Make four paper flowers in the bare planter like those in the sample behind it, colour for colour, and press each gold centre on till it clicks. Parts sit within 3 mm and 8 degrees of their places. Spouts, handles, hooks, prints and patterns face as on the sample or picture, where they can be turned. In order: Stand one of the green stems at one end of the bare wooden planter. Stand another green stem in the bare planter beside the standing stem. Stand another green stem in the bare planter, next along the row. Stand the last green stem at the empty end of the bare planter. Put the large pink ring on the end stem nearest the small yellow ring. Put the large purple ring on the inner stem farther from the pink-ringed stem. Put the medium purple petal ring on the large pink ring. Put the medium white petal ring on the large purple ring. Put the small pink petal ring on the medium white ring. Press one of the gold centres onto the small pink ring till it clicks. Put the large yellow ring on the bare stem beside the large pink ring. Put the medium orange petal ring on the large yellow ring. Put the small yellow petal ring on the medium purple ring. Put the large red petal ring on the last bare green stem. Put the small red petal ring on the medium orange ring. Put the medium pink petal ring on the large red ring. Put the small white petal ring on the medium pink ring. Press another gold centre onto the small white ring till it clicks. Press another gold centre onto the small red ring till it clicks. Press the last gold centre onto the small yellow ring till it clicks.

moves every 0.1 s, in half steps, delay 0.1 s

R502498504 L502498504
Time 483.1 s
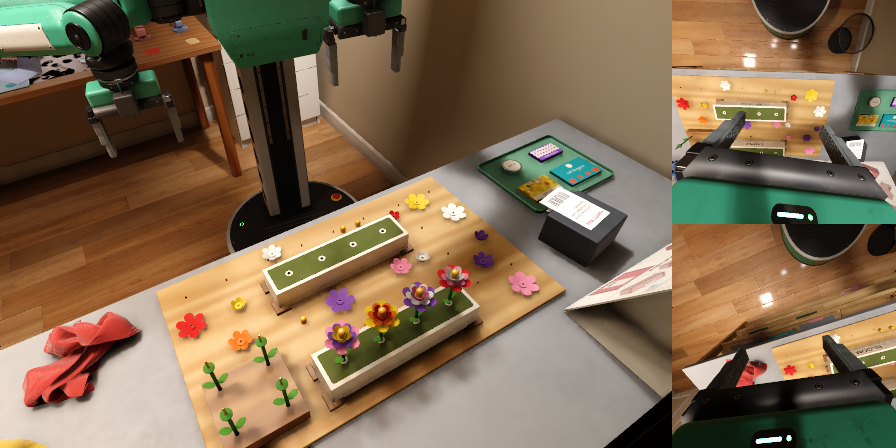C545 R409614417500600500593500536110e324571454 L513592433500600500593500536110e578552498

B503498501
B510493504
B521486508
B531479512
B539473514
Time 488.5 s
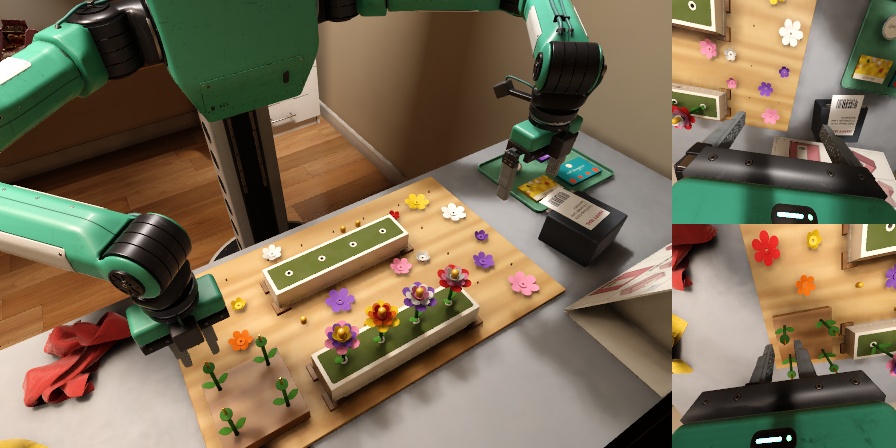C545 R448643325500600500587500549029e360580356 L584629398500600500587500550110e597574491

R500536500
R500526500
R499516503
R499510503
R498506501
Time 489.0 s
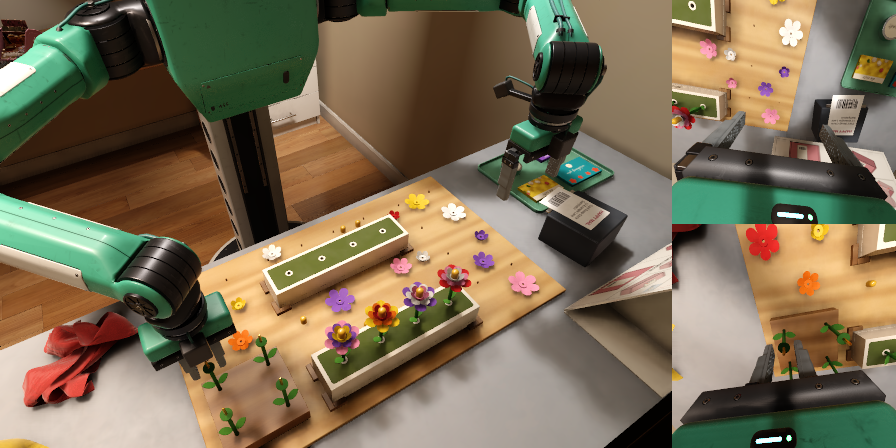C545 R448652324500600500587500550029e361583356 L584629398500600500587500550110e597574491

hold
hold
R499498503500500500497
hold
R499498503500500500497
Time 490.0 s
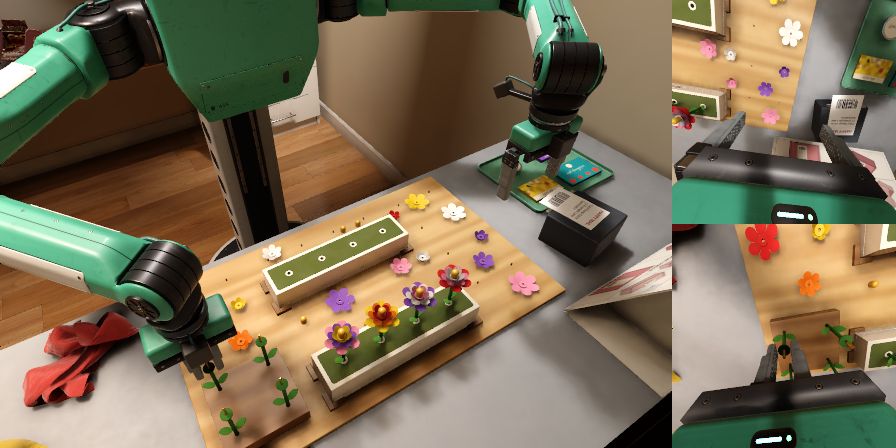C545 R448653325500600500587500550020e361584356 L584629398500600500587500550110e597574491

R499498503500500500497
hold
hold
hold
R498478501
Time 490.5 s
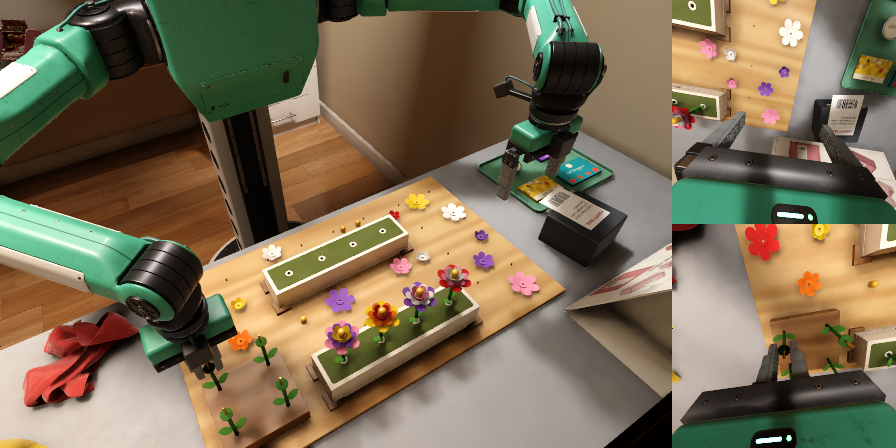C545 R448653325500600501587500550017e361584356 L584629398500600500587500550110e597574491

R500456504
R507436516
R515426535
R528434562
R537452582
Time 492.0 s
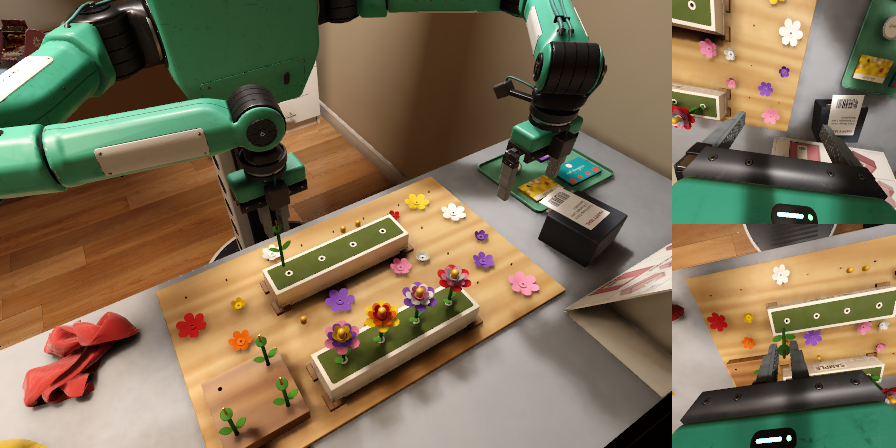C545 R472633378500600500587500550017e382576352 L584630398500600500587500550110e597574490

R498518505
R496510502
hold
hold
hold
hold
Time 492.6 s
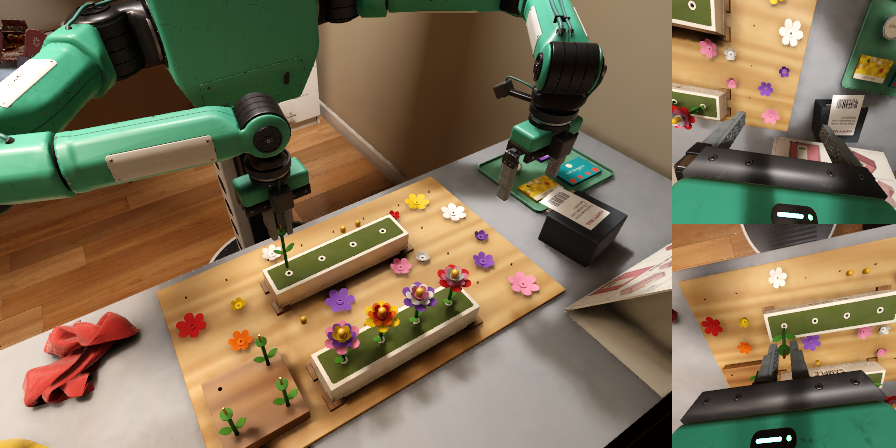C545 R473636379500600500587500550017e384578352 L584630398500600500587500550110e597574490

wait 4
R499508503
R501518502
R501524502e509508500
R498526501
R498528501
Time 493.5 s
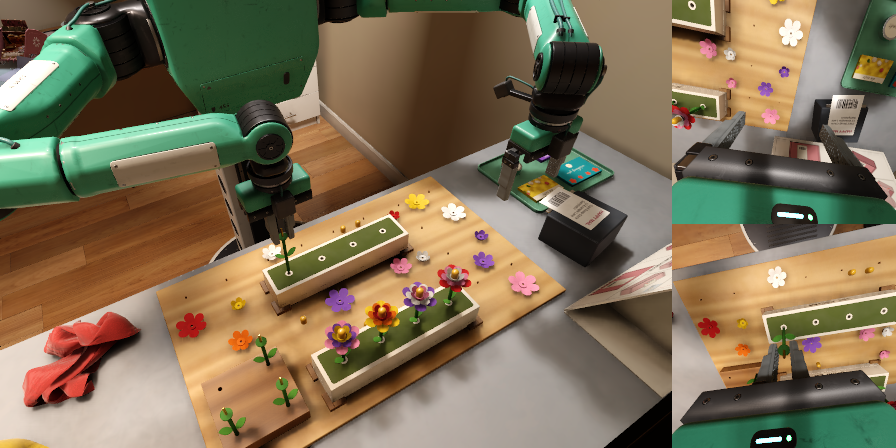C545 R473640379500600500587500550017e384579352 L584630398500600500587500550110e597574490

R497528499
R497526499
R497524499
R497518499
R498512501
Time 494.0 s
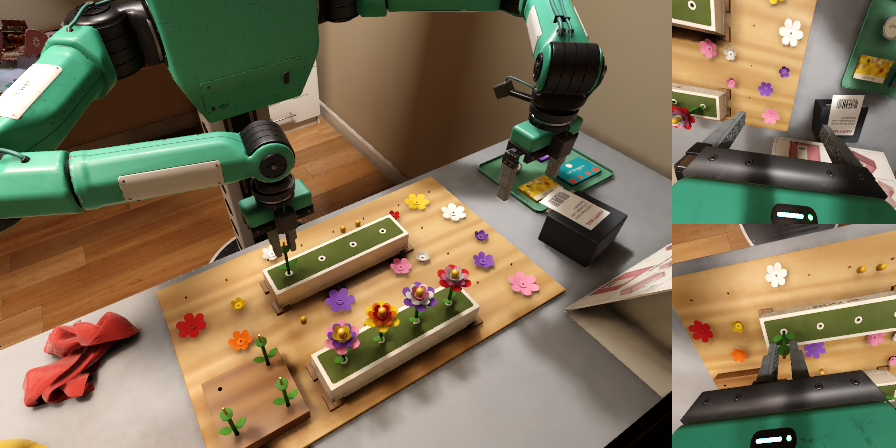C545 R473647378500600500587500550017e384583352 L584630398500600500587500550110e597574490

hold
hold
R498500501500500500508
hold
hold
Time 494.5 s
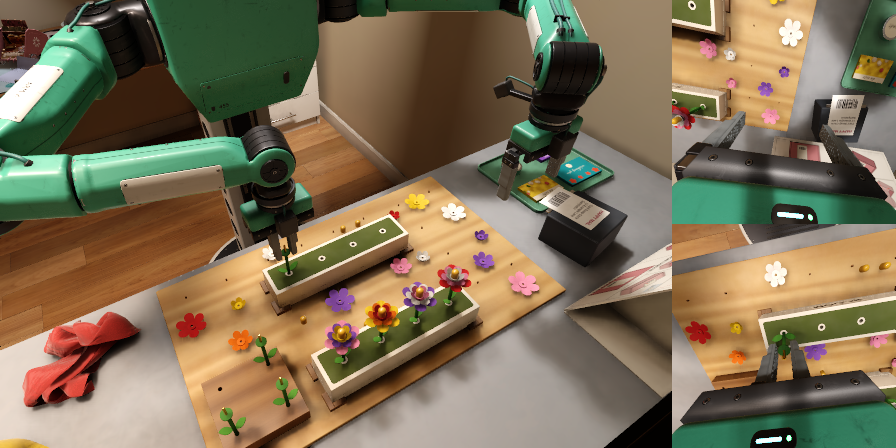C545 R473649378500600500587500550025e384584352 L584630398500600500587500550110e597574490

R496498502
hold
hold
hold
R498478501
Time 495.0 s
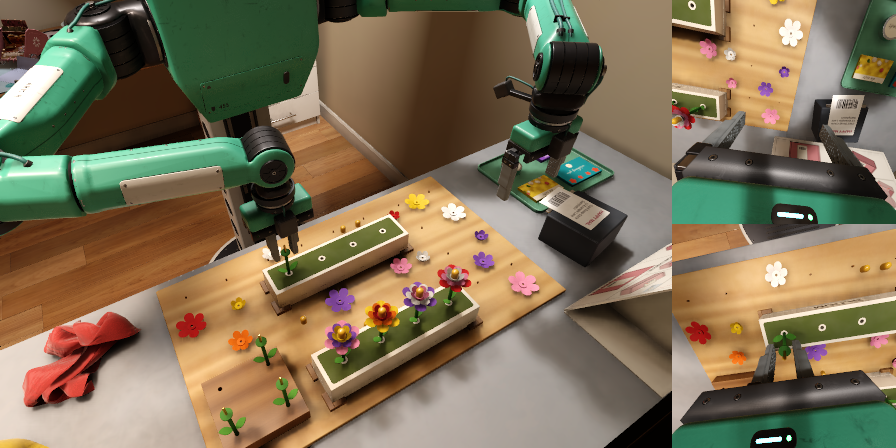C545 R473649378500600500587500550025e384584352 L584630398500600500587500550110e597574490

R499456498
R497438488
R494430472500500500504
R489448441
R483474413
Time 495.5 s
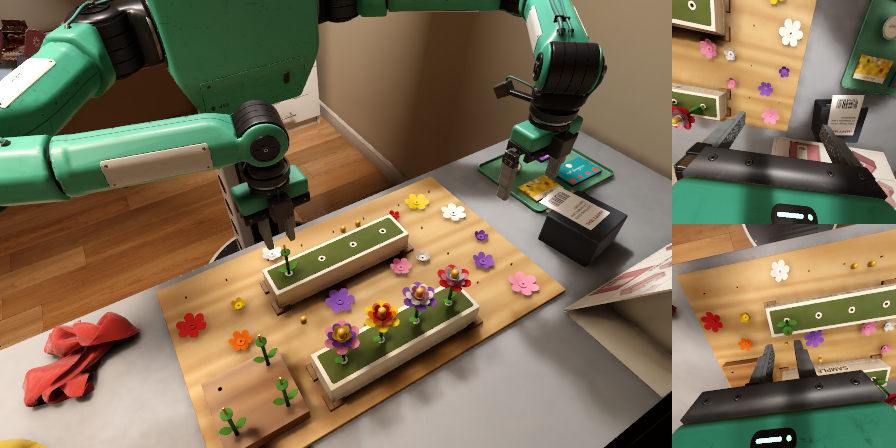C545 R472635373500600500587500550029e382578352 L584630398500600500587500550110e597574490

R480494402e473496503
R482500401e477494503
R484504404
R484510406
R486518419
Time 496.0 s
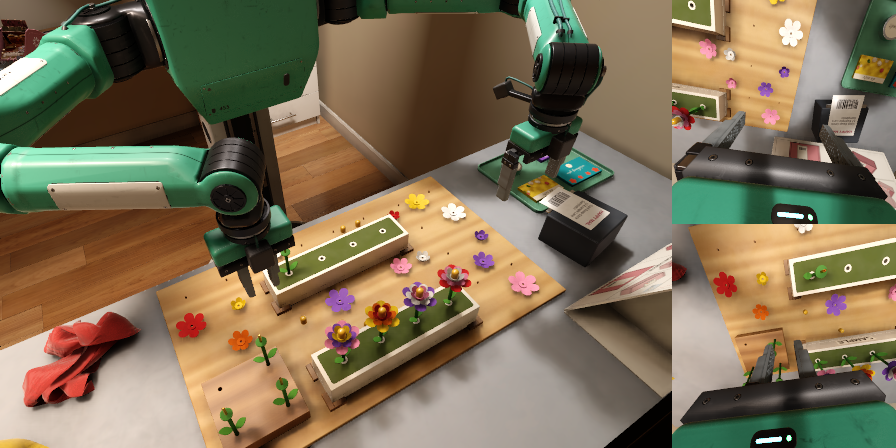C545 R468635346500600501587500550029e375576353 L584630398500600500587500550110e597574490

R488528438
R492526467
R498524490
R500516500
R499508503
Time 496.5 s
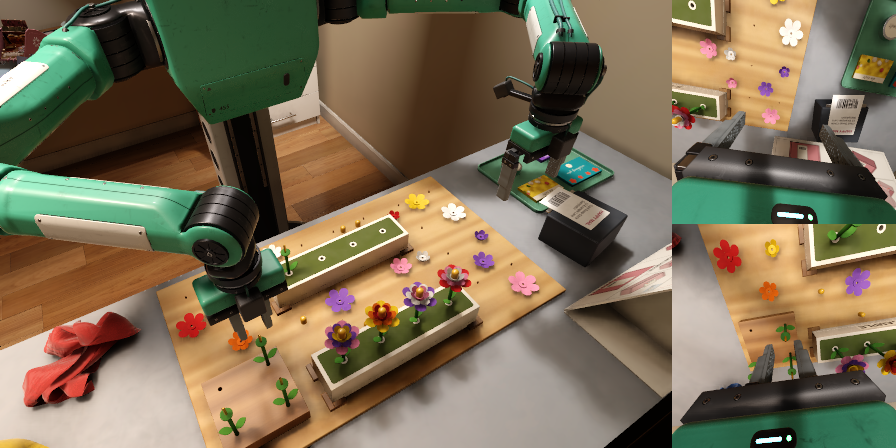C545 R466642335500600501587500550029e375580353 L584630398500600500587500550110e597574491

hold
hold
hold
R499520503
R502540504
R502542504
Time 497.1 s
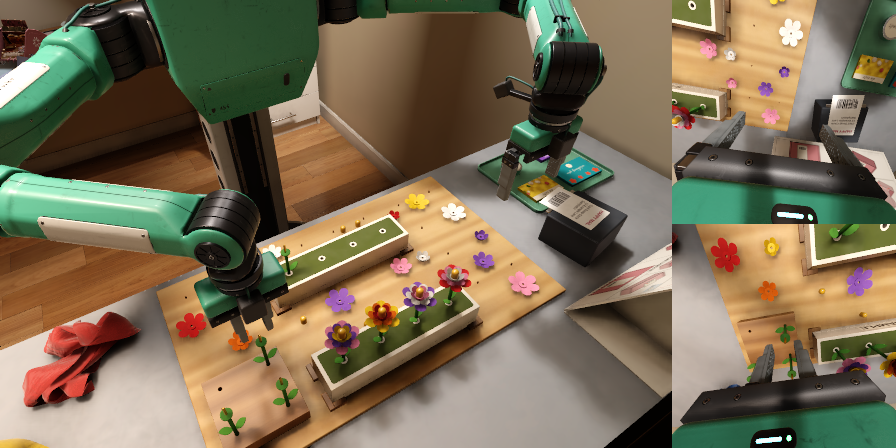C545 R466644335500600500587500550029e375581353 L584629398500600500587500550110e597574491

R499534503
R498522501
R498512501
hold
hold
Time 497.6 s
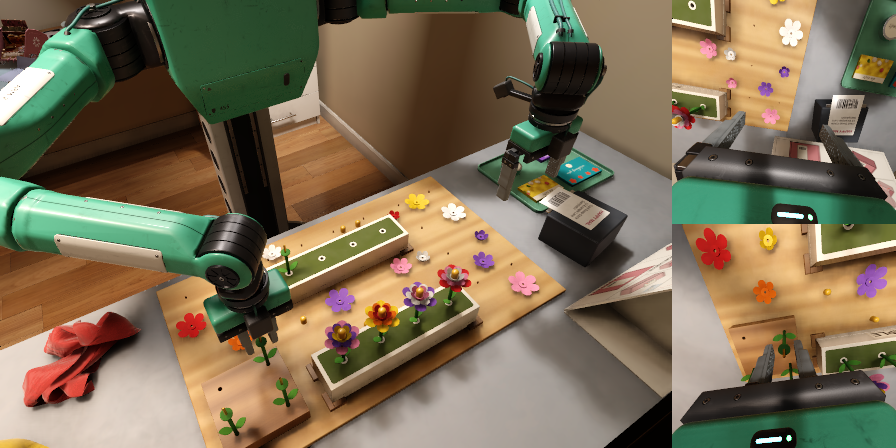C545 R467653335500600500587500550029e376585353 L584630398500600500587500550110e597574491

R499498503500500500497
hold
R498498501500500500497
hold
R498498501499500498497
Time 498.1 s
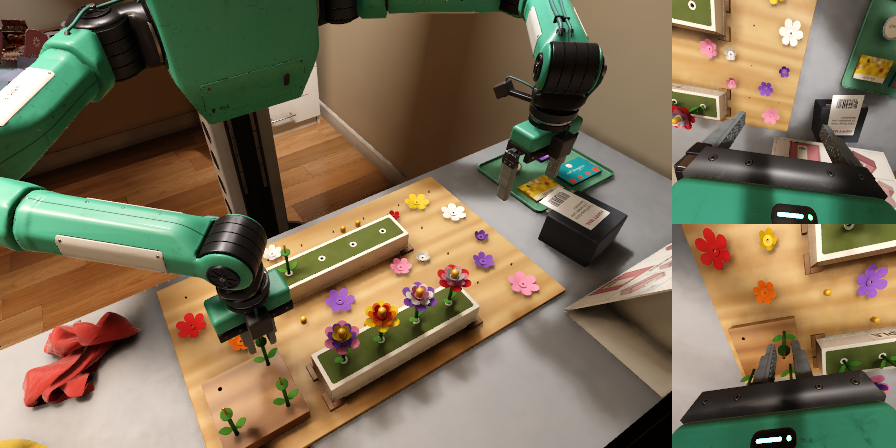C545 R467653335500600500587500550023e376585353 L584630398500600500587500550110e597574491

hold
R499498503500500500497
hold
R498498501500500500497
hold
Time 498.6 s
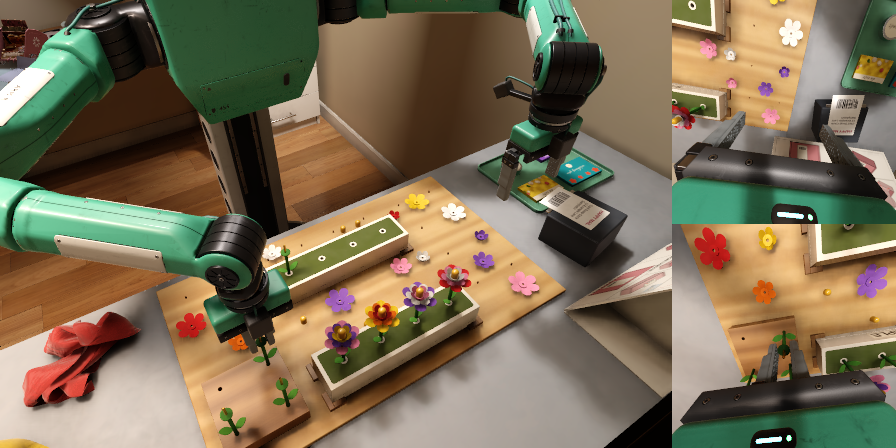C545 R467653335500600500587500550018e376585353 L584630398500600500587500550110e597574491

hold
R499498503
hold
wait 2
R498480501
R500458504
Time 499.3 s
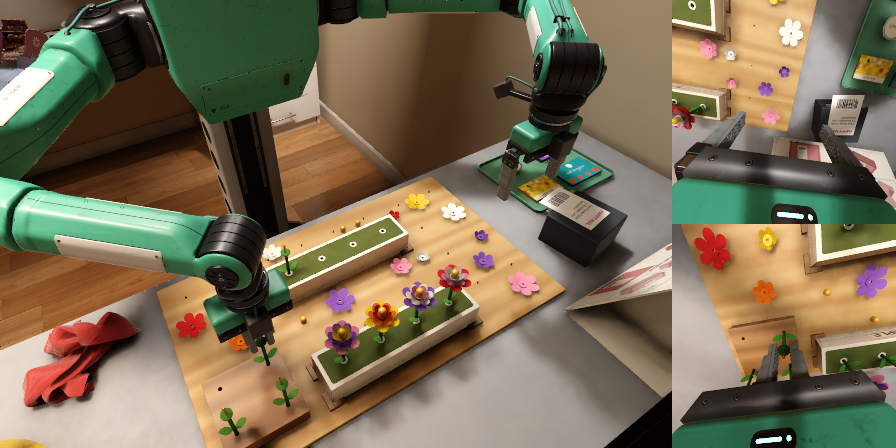C545 R467653335500600500587500550017e376585353 L584630398500600500587500550110e597574491

R505436515
R512426532
R523434557e520468496
R531452580e529476496
R535466589e537484494 Le498498495
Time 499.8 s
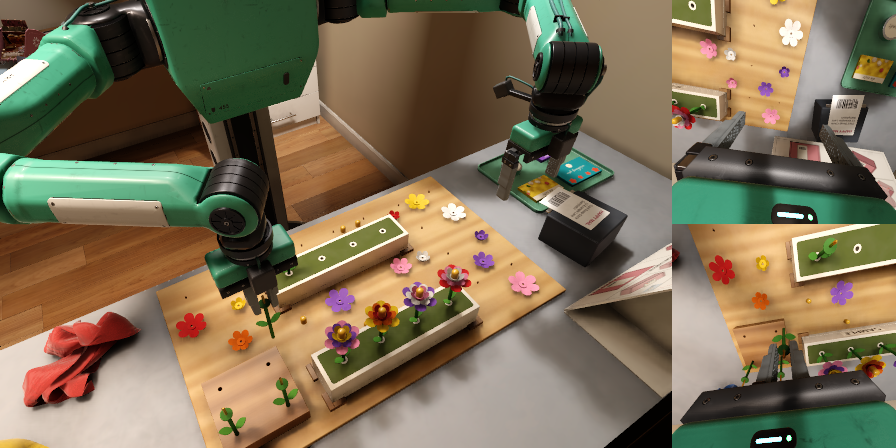C545 R471636344500600500587500550017e377578352 L584629398500600500587500550110e597574491

R537476593e544490496
R537482593e551492497
R538486595
R536492596
R537494593
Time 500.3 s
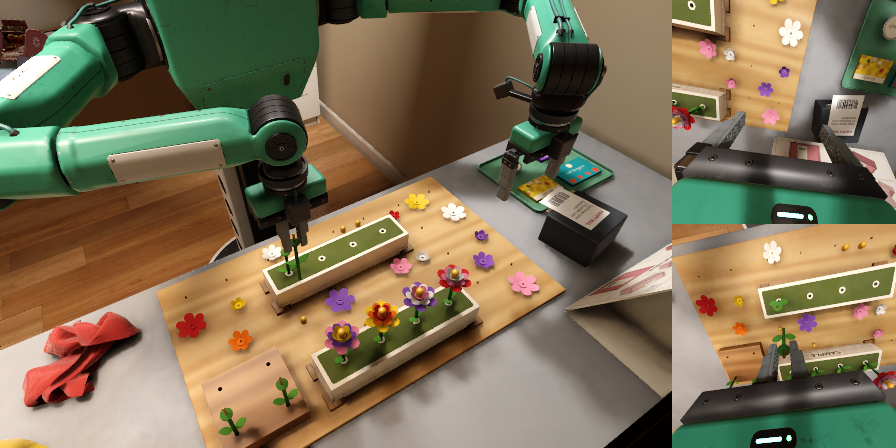C545 R481631370500600500587500550017e388575352 L584630398500600500587500550110e597574490

R533506584
R526514567500500500500
R513520540
R504522518
R498518505
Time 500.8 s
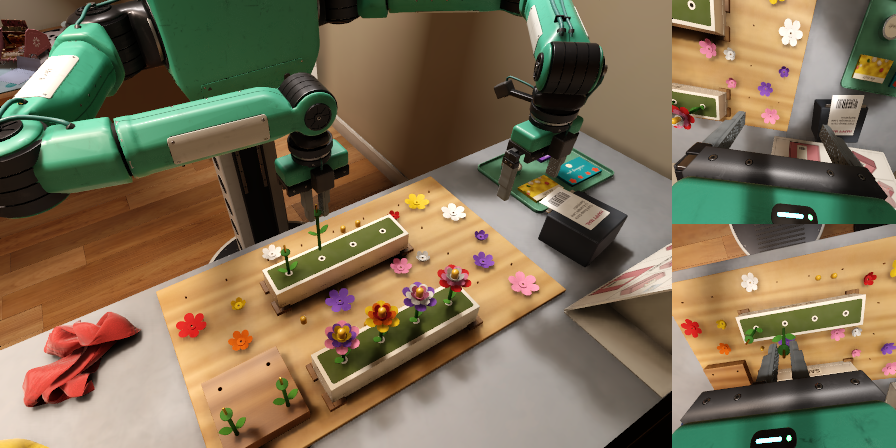C545 R488634387500600500587500550017e402576352 L584630398500600500587500550110e597573490

R496510502
hold
hold
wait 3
R495498498
hold
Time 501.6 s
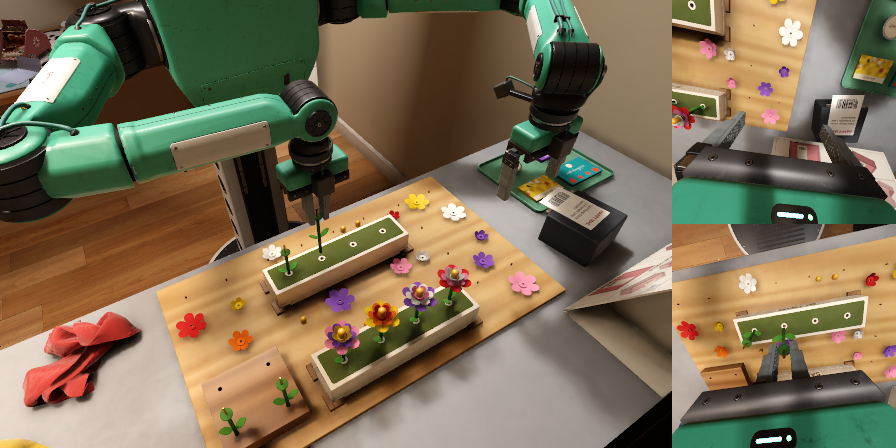C545 R488636388500600500587500550017e402577352 L584630398500600500587500550110e597573491

hold
hold
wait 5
R500508504
R502516505
R502524504
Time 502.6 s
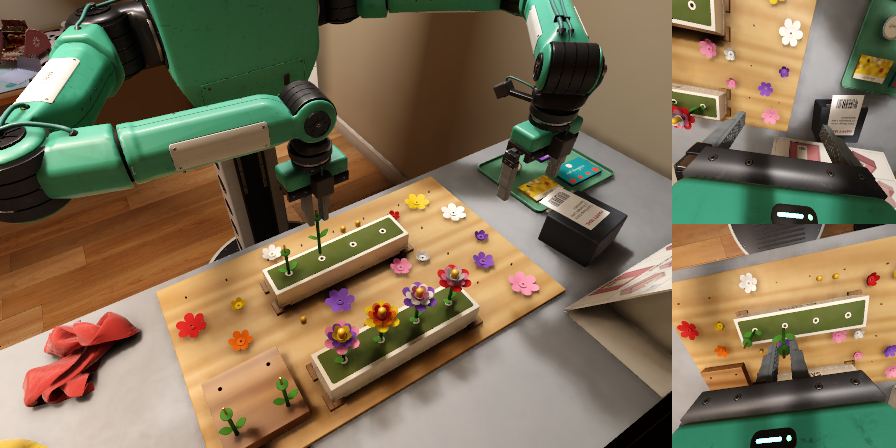C545 R488637388500600500587500550017e402578352 L584630398500600500587500550110e597573491

R498528501
R497528499
R497526497
R497526497
R497524499
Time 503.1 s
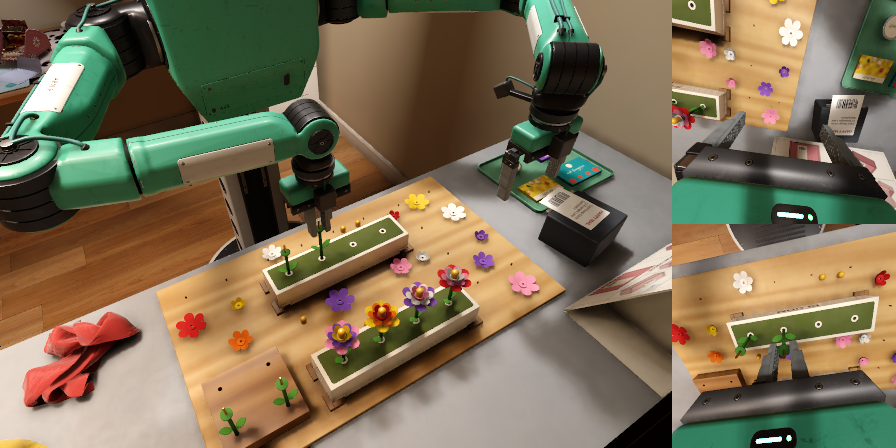C545 R489645387500600500587500550017e403582352 L584630398500600500587500550110e597573491

R498518501
R498510501
R496504502
hold
hold
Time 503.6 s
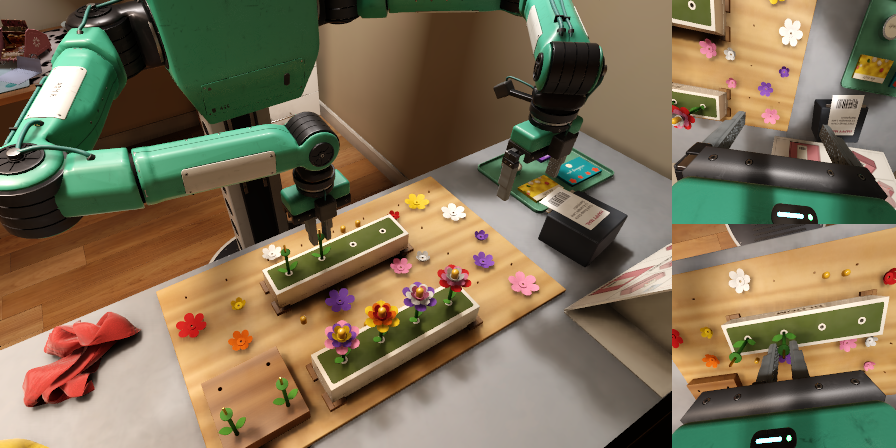C545 R489649387500600500587500550017e403585352 L584630398500600500587500550110e597573491

hold
R498498501500500500508
hold
hold
hold
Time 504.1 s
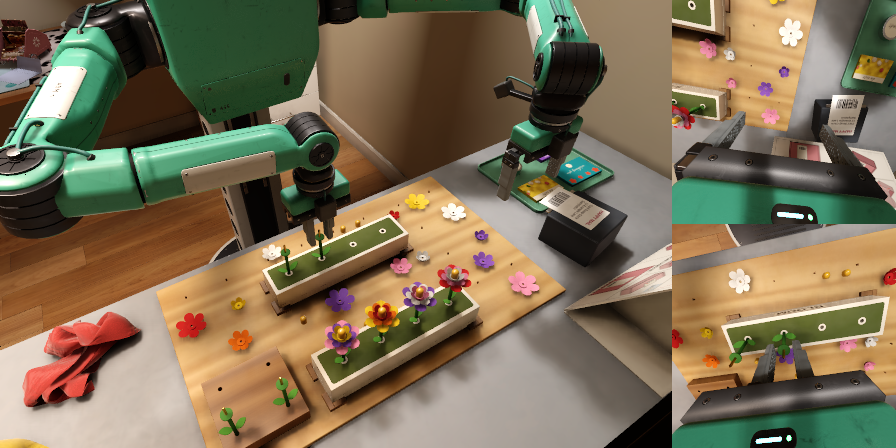C545 R489649387500600500587500550025e403585352 L584630398500600500587500550110e597573491

hold
hold
R498476501
R497452497
R490436483e483460497
R483432462
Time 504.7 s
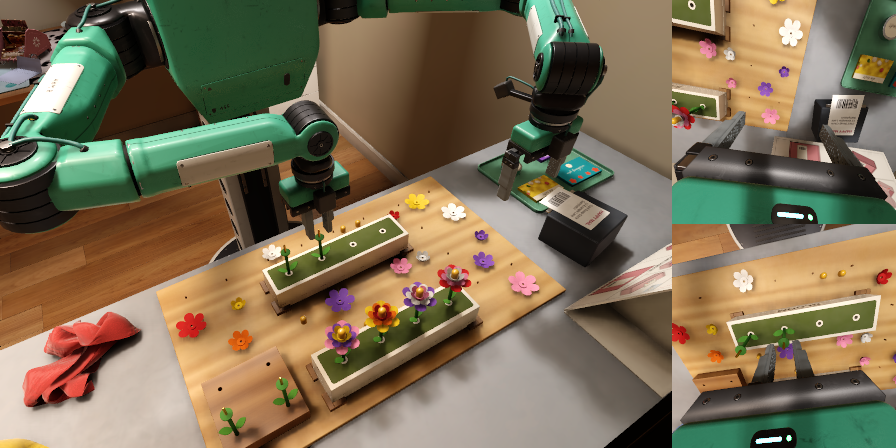C545 R488642386500600500587500550025e403582352 L584630398500600500587500550110e597573491

R471452434
R463476412500500500504
R458488401
R458494401
R459496402
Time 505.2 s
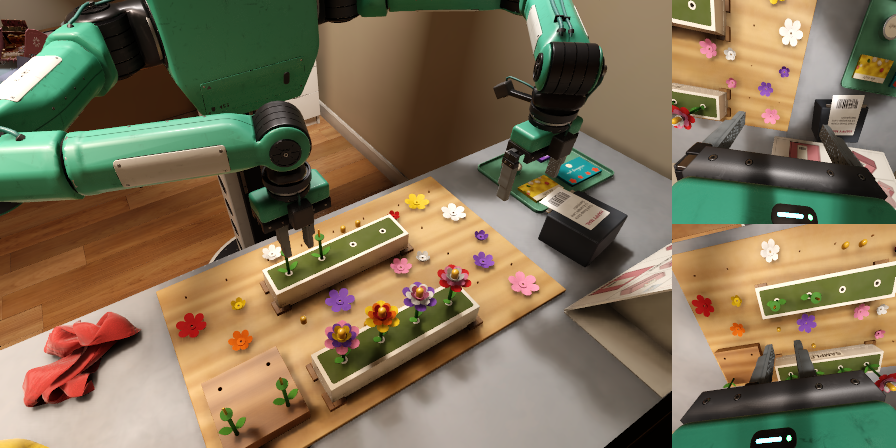C545 R480633365500600500587500550029e389576351 L584630398500600500587500550110e597573490

R460496402
R460500402
R459502402
R459502402
R459504402
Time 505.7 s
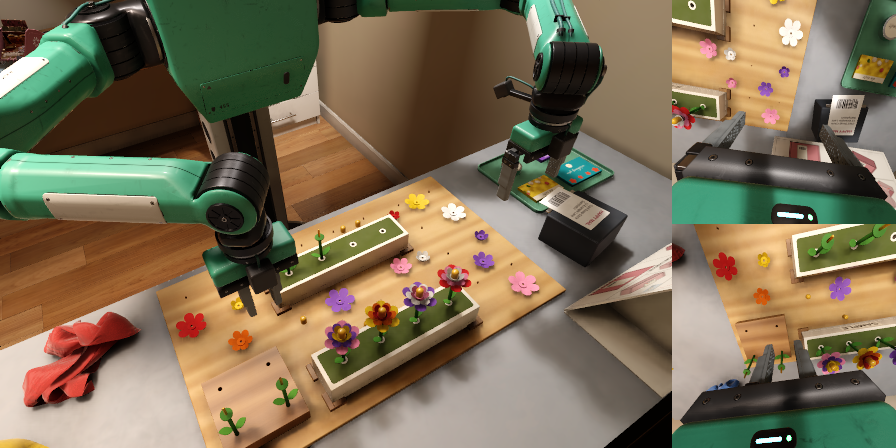C545 R469633337500600500587500550029e378577352 L584630398500600500587500550110e597573491

R459508404
R462512405e501504497
R466518414e508504499
R470522428
R480526456
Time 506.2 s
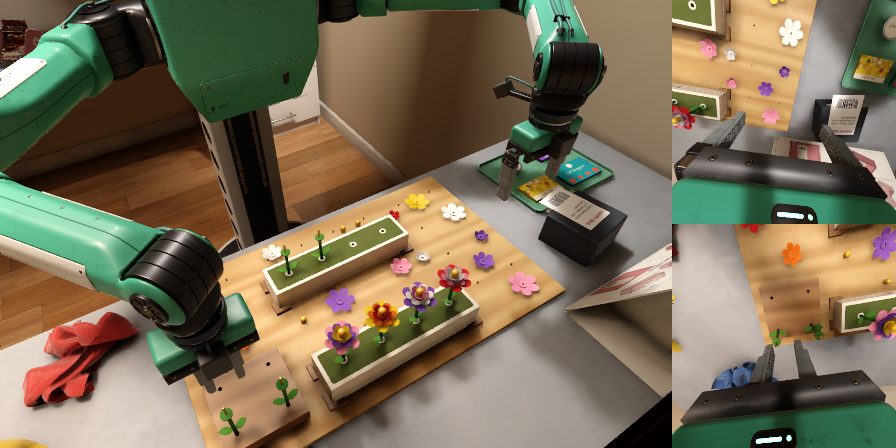C545 R459637311500600501587500550029e375578353 L584630398500600500587500550110e597573491

R492524482
R497516497
R499508503
R499504503
hold
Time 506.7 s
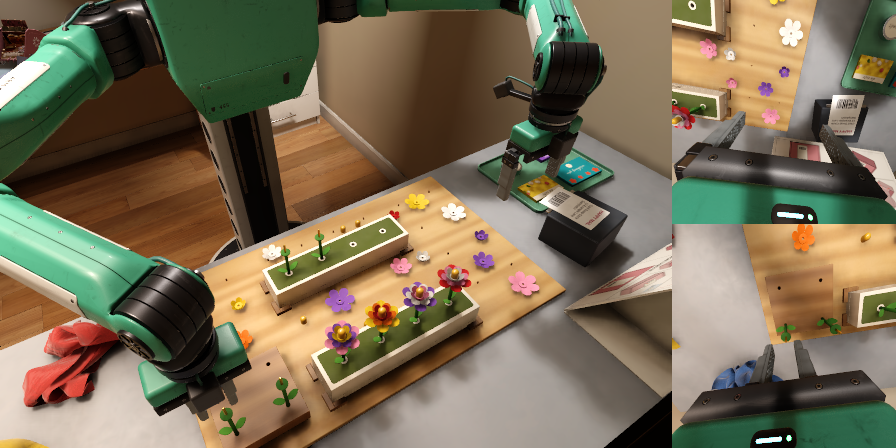C545 R457642306500600500587500550029e376580352 L584629398500600500587500550110e597573491

hold
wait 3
R500498504
hold
hold
hold
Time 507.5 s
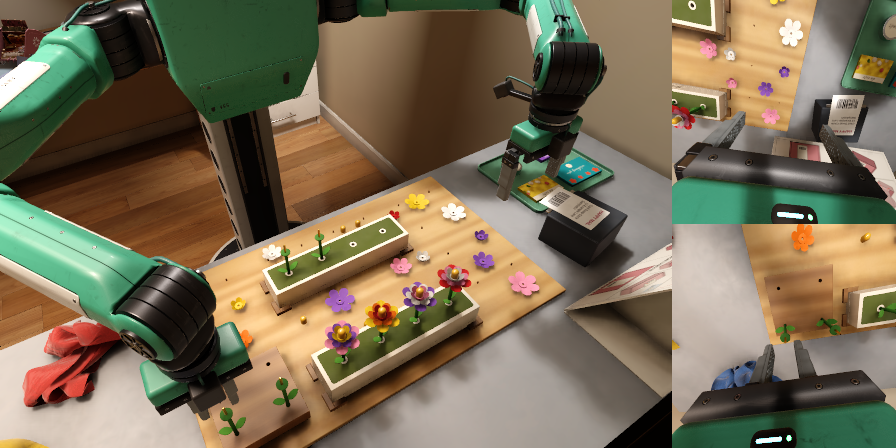C545 R458643307500600500587500550029e376580352 L584630398500600500587500550110e597573491

R502518504
R503536507
R502540505
R499532503
R499522503
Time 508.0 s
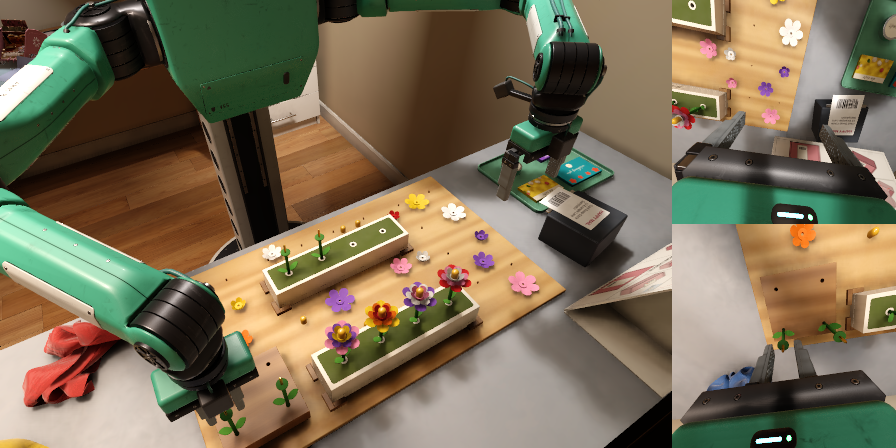C545 R458650307500600500587500550029e377583353 L584630398500600500587500550110e597573491

R499510503
R499504503
hold
hold
R498498501500500500497
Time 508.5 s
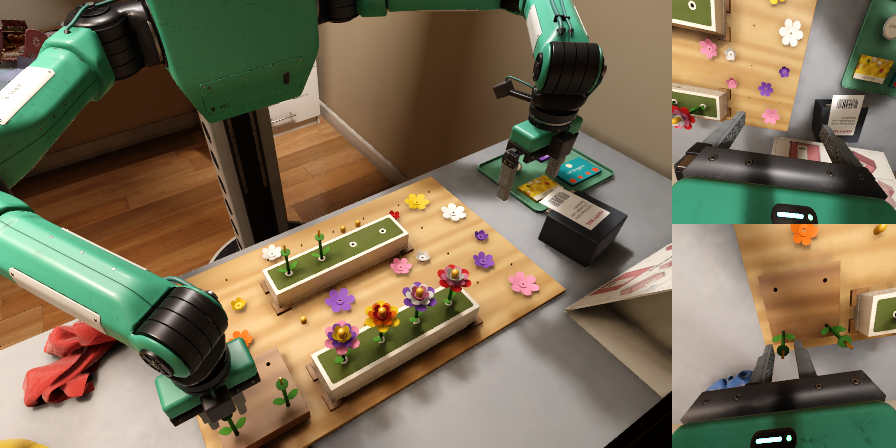C545 R458653307500600500587500550029e377585353 L584630398500600500587500550110e597573491

hold
R499498503500500500497
hold
R499498503500500500497
hold
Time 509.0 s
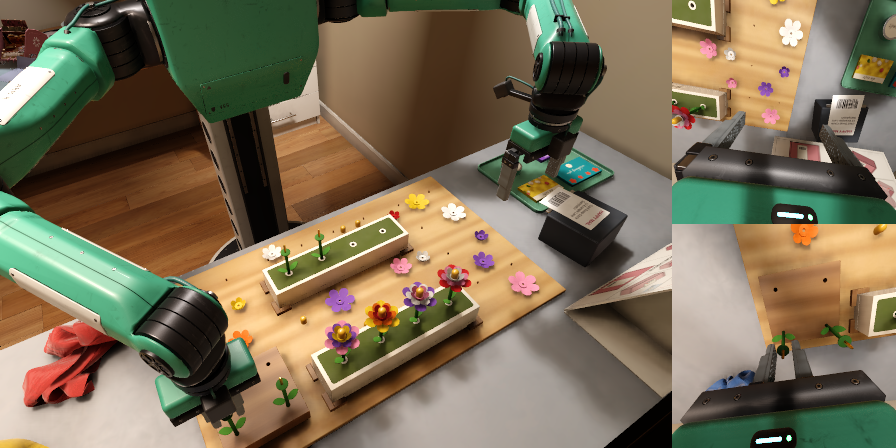C545 R458653307500600500587500550020e377585353 L584630398500600500587500550110e597573491

R498498501500500500497
hold
R499496503500500500497
hold
hold
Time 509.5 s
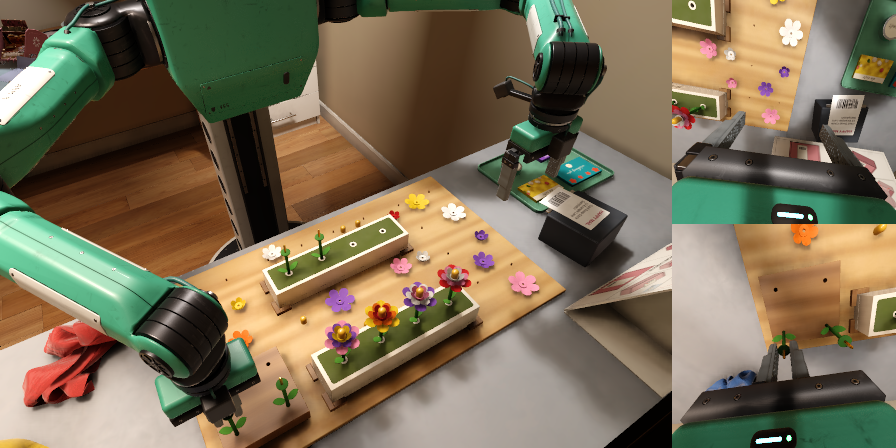C545 R458653307500600500587500550017e377585353 L584630398500600500587500550110e597573491

hold
R498482501
R500460504
R507440516
R515432533
R528442558
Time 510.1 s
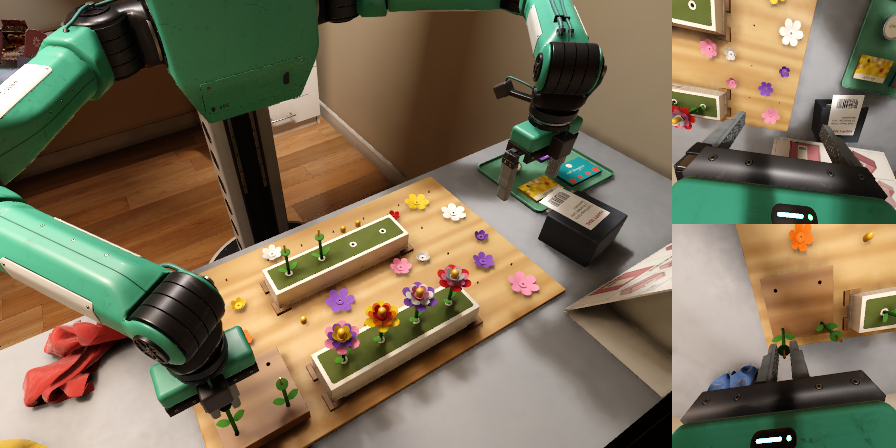C545 R459645309500600500587500550017e377582352 L584630398500600500587500550110e597573491

R539460577
R545472585e516486497
R544478588
R544482590
R544484590
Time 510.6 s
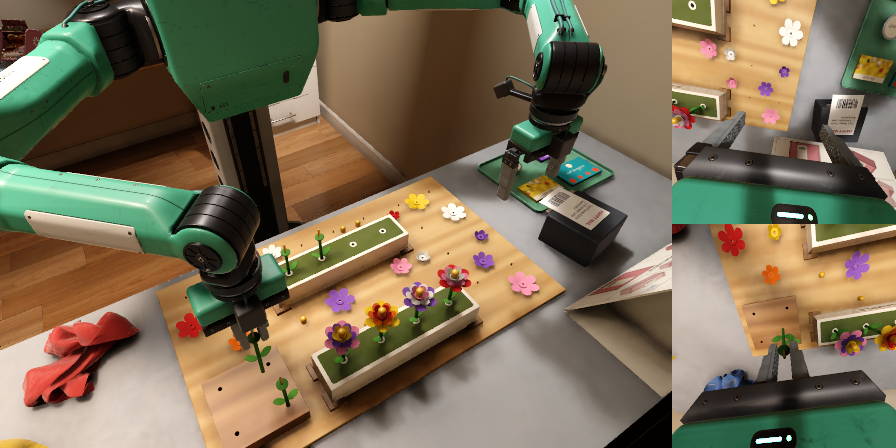C545 R469634329500600500587501550017e379577352 L584629398500600500587500550110e597572491

R544486590
R544488590
R544488588e548490499
R544490588
R544492590
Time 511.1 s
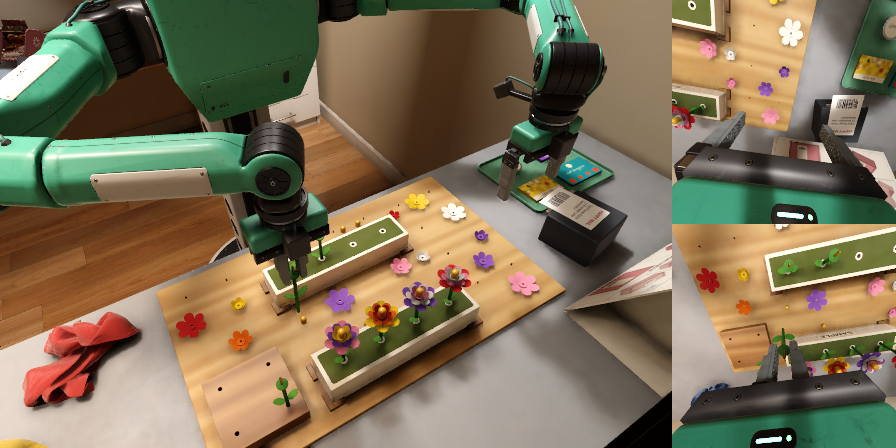C545 R482631353499600500587501550017e389575352 L584630398500600500587500550110e597573490

R544494590
R544496590
R544498590
R544500590
R543502586
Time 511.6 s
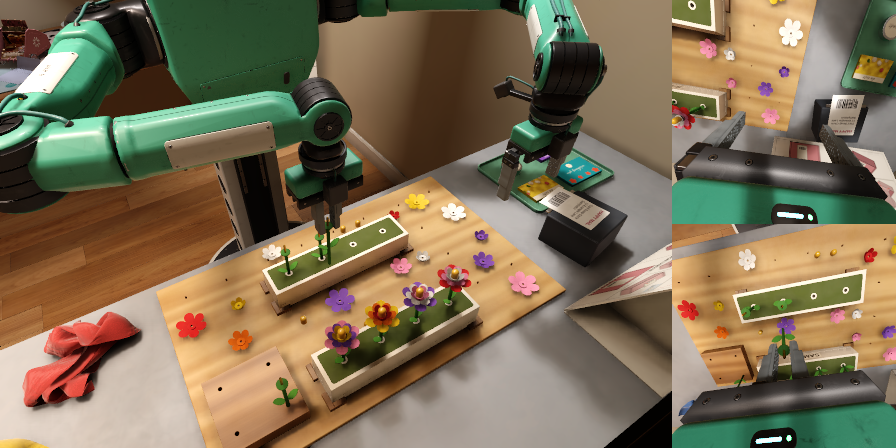C545 R495630378499600500587501550017e406574353 L584630398500600500587500550110e597573490

R536508576
R528514562
R514518537501502497500e527506507
R505518515
R499514503500500500500
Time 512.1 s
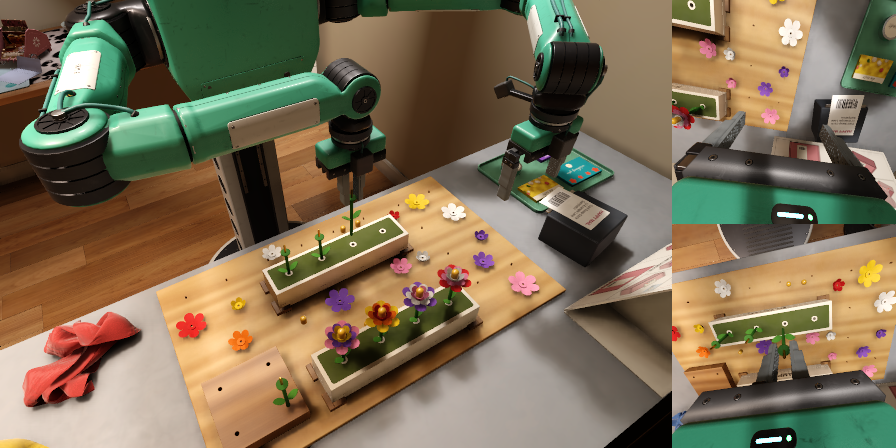C545 R504633397500600500587500549017e420575356 L584630398500600500587500550110e597573490

R498510501
hold
hold
hold
R496498500
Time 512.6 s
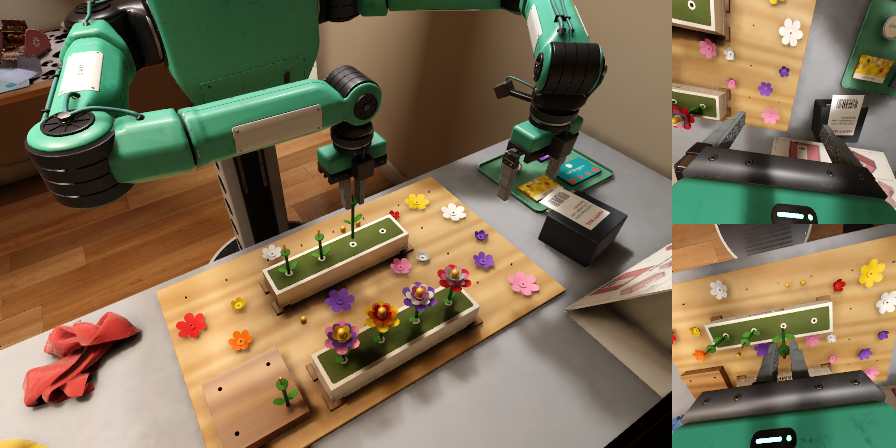C545 R504636397499600500587500549017e421576356 L584630398500600500587500550110e597573490

hold
hold
hold
R496498500
hold
hold
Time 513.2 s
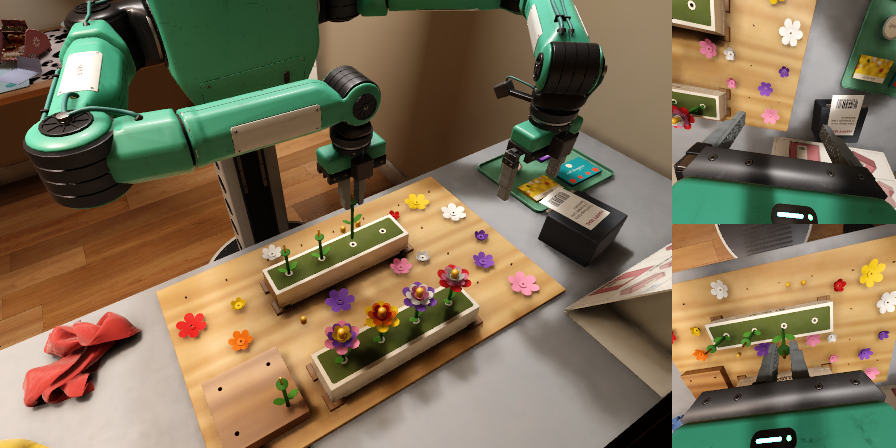C545 R504636397500600500587500549017e421576356 L584630398500600500587500550110e597573490

hold
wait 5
R499508503
R500518504
R500524504
R499528503
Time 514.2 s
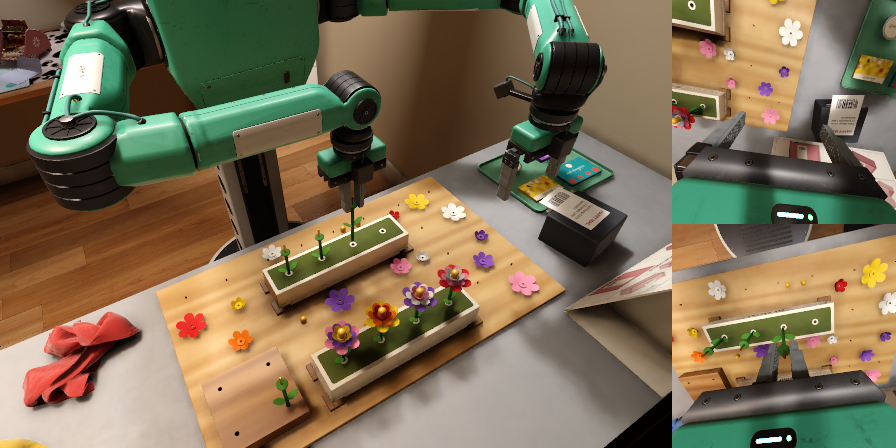C545 R504639397500600500587500549017e421577356 L584630398500600500587500550110e597573490

R496528500
R494526496
R494526496
R495524498
R496518500
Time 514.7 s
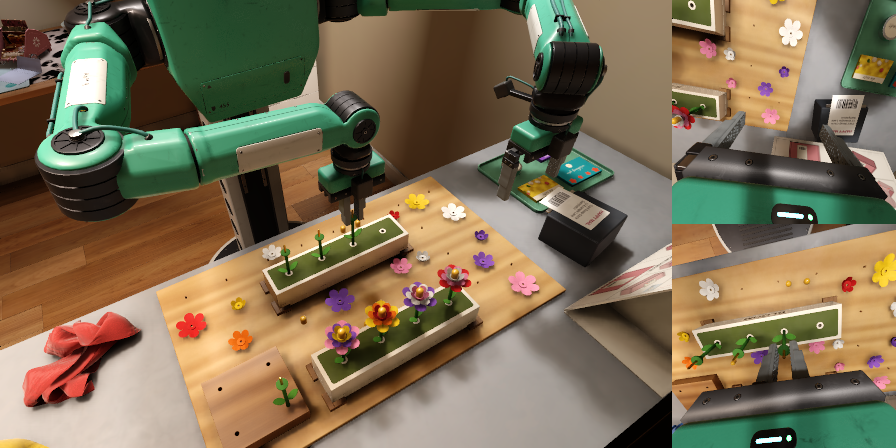C545 R504647396500600500587500549017e421582356 L584630398500600500587500550110e597573490

R498512501
hold
hold
hold
R496498502499500498508
hold
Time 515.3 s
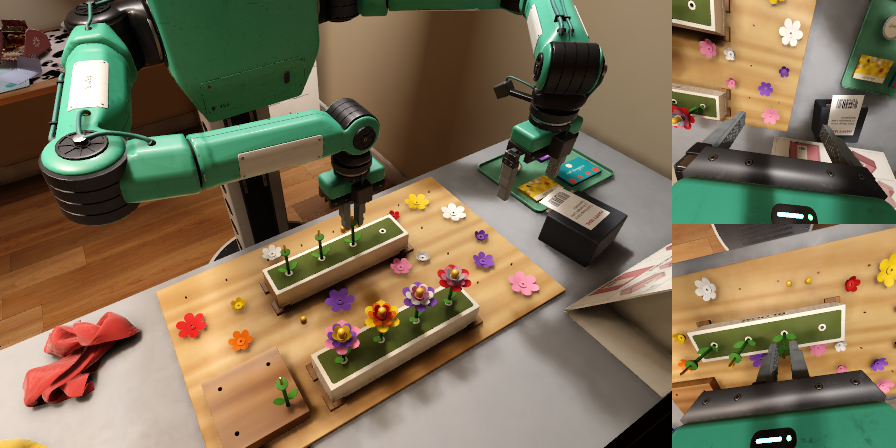C545 R504649396499600500587500549017e421583356 L584630398500600500587500550110e597573490

R498498501500500500500
hold
hold
hold
R496476500
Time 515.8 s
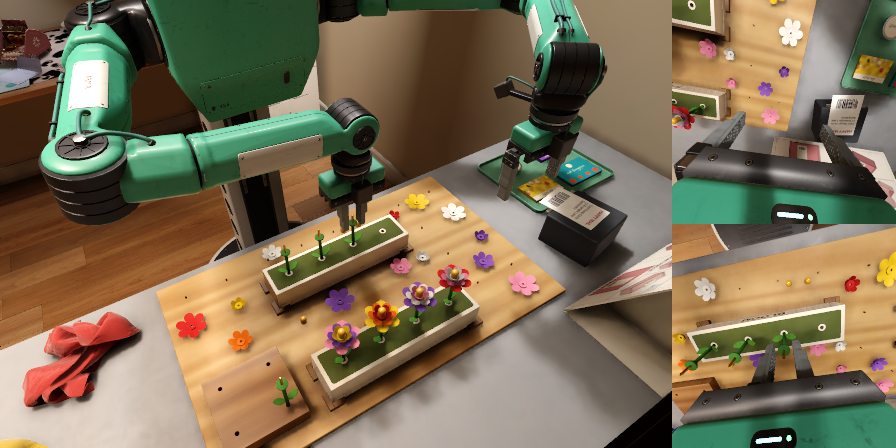C545 R504649396500600500587500549025e421583356 L584630398500600500587500550110e597573490

R495452498
R491436484
R485434465
R475452434
R465474413500500500504
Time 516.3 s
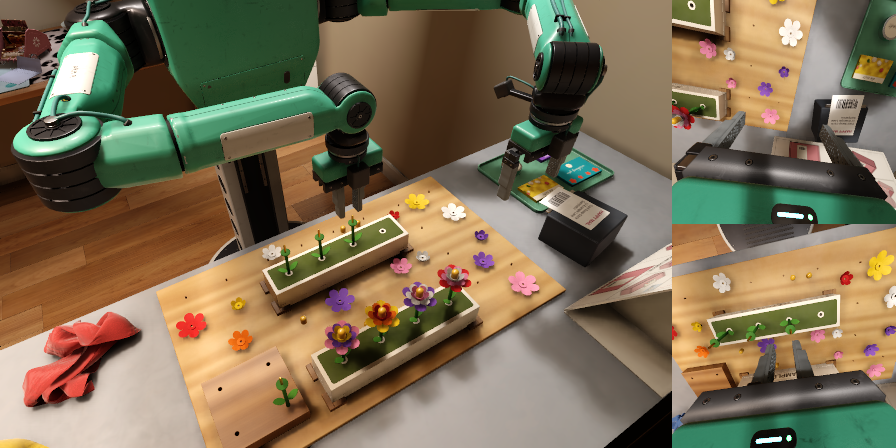C545 R502635391500600500587500549025e417577355 L584630399500600500587500550110e597573490

R460488402
R462494401
R463496403
R463496403
R461498403
